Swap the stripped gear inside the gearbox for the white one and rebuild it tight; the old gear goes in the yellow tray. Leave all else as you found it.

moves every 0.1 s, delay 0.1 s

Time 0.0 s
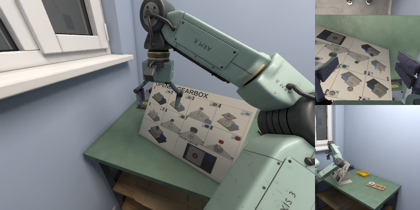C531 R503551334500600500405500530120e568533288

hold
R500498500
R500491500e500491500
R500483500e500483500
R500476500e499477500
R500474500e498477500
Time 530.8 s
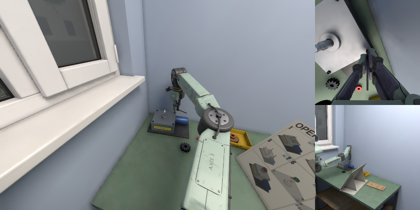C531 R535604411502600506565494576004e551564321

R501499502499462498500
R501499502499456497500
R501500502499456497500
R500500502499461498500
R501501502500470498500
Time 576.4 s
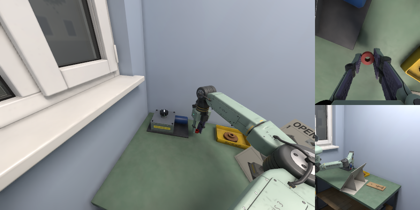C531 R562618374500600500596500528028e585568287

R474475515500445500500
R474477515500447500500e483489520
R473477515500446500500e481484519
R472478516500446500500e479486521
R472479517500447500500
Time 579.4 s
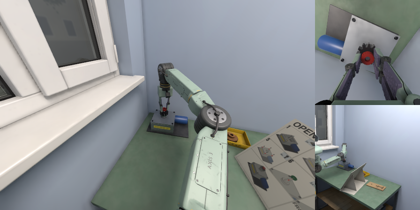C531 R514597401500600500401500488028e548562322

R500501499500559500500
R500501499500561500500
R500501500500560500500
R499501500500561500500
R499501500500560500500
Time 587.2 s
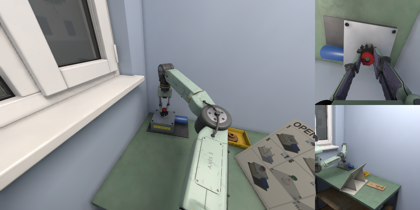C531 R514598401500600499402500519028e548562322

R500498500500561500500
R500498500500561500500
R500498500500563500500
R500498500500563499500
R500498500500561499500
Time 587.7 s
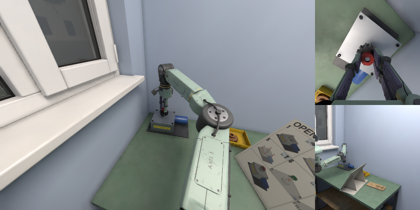C531 R514598401499600500463500593028e549560321

R500498500500563500500e500498499
R500498500500561500500
R500498500500563500500
R500498499500562500500
R500498499500562499500
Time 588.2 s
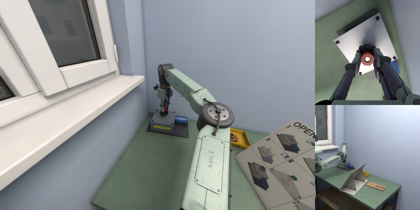C531 R514598401500600501566500575028e549558320

R500498499500561500500
R500498499500561500500
R500498499500562500500
R500498499500562500500
R499498499500563500500
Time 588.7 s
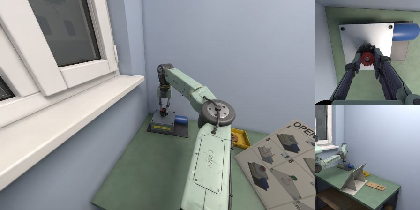C531 R514598401500600501593500463028e548555319

R499498499500562500500
R499498500500562500500
R499498500500562500500
R500498500500562500500
R500498500500563500500
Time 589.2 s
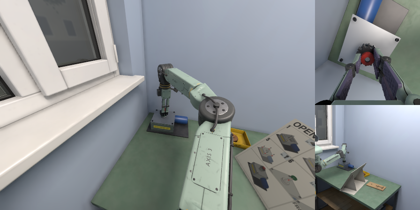C531 R514598401500600500508500400028e547552319

R499498500500562500500
R499498500500558500500
R499497500500538500500
R500497500500515500510
R500497500500504500500
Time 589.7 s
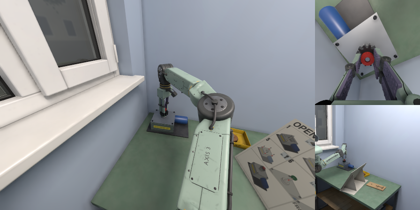C531 R514598401500600499427500431028e546549318

hold
hold
hold
hold
hold
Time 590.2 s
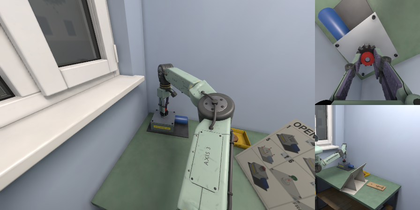C531 R514598401500600499426500433029e546549318

hold
R500502500
hold
hold
hold
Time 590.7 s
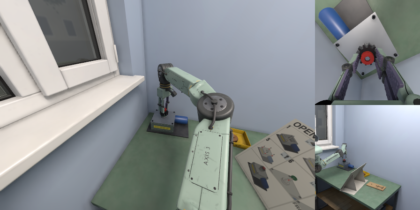C531 R514598401500600499426500432038e546549318

hold
hold
hold
R500501500
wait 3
R500500500500476500500
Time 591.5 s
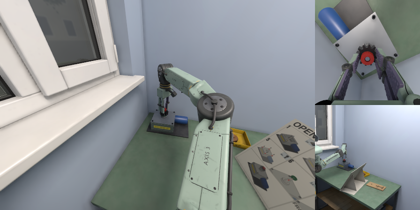C531 R514598401500600499426500432038e546549318

R500500500500451500500
R500500500500438500500
R500500500500437500500
R500500500500437500500
R500500500500438500500
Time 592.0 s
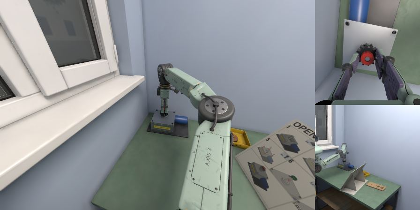C531 R514598401500600500507500400038e547552319

R500500500500439500500
R500500500500438500500
R500500500500438500500
R500500500500438500500
R500500500500438500500
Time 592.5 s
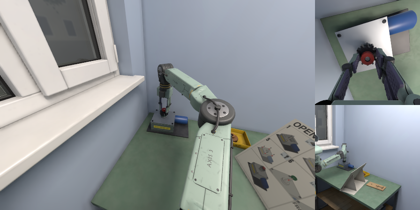C531 R514598401500600500592500461038e548555319

R500500500500438500500
R500500500500439500500
R500500500500438500500
R500500500500437500500
R500500500500437500500
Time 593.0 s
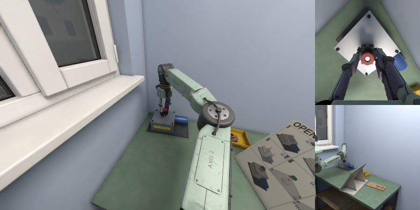C531 R514598401500600501582500557038e549557320

R500500499500438499500
R500500499500439500500
R500500500500438500500
R500501501500438500500
R500500500500437500500
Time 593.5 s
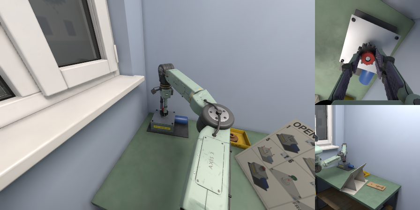C531 R514598401499600500474499597038e549560321

R500500500500438500500
R500500500500438500500
R500500500500438500500
R500500500500437500500
R500500500500442500462
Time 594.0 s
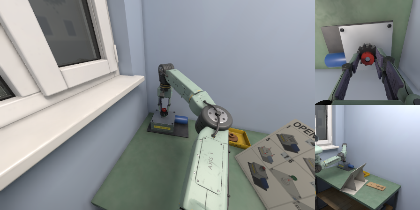C531 R514598401499600500405499530038e549561321

R500500500500462499500
R500500500500484499500
R500500500
hold
hold
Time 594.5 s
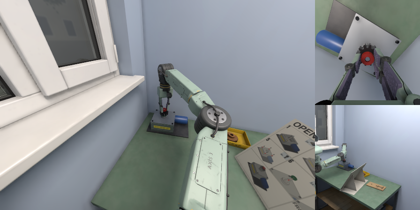C531 R514598401500600499404500473029e548562322

hold
hold
R500500500500525500500
R500500500500549500500
R500500500500561500500
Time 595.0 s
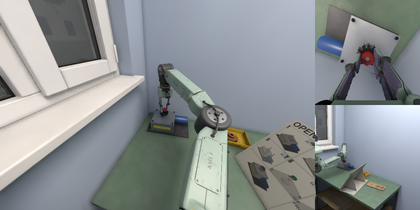C531 R514598401500600499400500496028e548562322

R500500500500562500500
R500500500500563500500
R500500500500563500500
R500500500500562500500e501499499
R500500500500562500500
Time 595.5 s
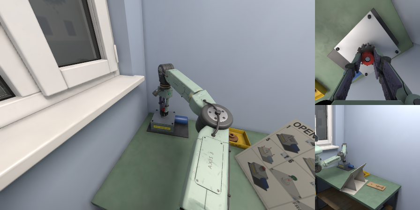C531 R514598401499600500452500588028e549560321

R500500500500562500500
R500500500500562499500
R500500500500563499500
R500500500500563500500
R500500500500562500500
